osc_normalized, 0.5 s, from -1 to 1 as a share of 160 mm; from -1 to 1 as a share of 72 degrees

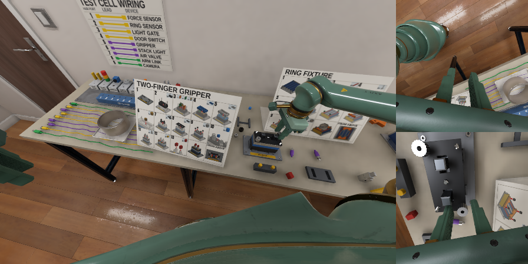R 367 -441 100, 0 -1 -100, 96 -29 0, 31. L 304 295 296, 0 0 -100, 91 40 0, 25. Base. Camera 126 -18 552, 59 -15 -80, -25 -97 0

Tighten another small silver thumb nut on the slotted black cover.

[0.004, -0.005, -0.004, 0.004, 0.009, 0.820, 0.58, 0.000, 0.000, 0.000, 0.000, 0.000, 0.000, 0.55, 0.000, 0.000, 0.000]
